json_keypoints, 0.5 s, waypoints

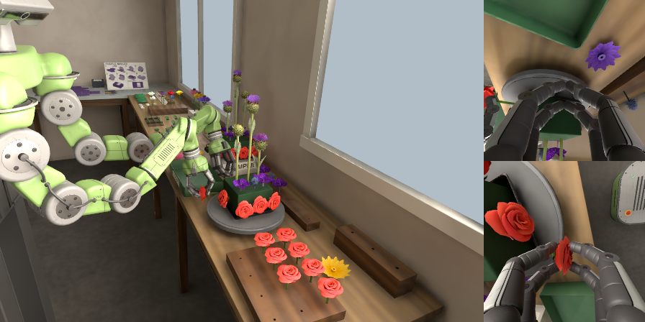R 526 138 950, 22 -2 -97, -97 9 -23, 15, tips 19 -17 146, 18 14 145, -18 13 145, -18 -13 145. L 646 253 960, 25 -40 -88, 86 51 1, 0, tips 19 8 146, 18 -5 146, -18 -6 146, -18 7 146. Base. Camera 392 -894 1530, 24 88 -40, 97 -25 4
{"right": {"points": [498.7, 139.9, 1067.1, 542.5, 136.2, 954.1, 508.8, 139.3, 946.2], "thumb": [19.0, -16.9, 145.6], "index": [18.4, 13.8, 145.4], "middle": [-18.4, 13.4, 145.0], "ring": [-18.4, -13.3, 145.3]}, "left": {"points": [616.0, 300.3, 1066.2, 654.5, 257.8, 960.3, 637.4, 247.6, 960.1], "thumb": [18.7, 8.1, 145.9], "index": [18.4, -4.8, 146.2], "middle": [-18.4, -6.4, 146.0], "ring": [-18.4, 6.6, 146.0]}, "base": [0.0, 0.0, 0.000]}

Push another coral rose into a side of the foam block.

{"right": {"points": [529.7, 136.7, 1067.3, 565.8, 133.2, 952.4, 545.6, 135.2, 947.9], "thumb": [18.1, -10.0, 143.7], "index": [19.4, 3.1, 140.4], "middle": [-17.4, 5.4, 141.9], "ring": [-17.4, -6.6, 143.1]}, "left": {"points": [616.6, 299.6, 1065.9, 655.1, 257.2, 959.9, 637.9, 247.0, 959.7], "thumb": [18.7, 5.4, 145.5], "index": [18.4, -0.8, 144.7], "middle": [-18.4, -2.6, 144.7], "ring": [-18.4, 2.7, 144.5]}, "base": [0.1, 0.1, 0.000]}
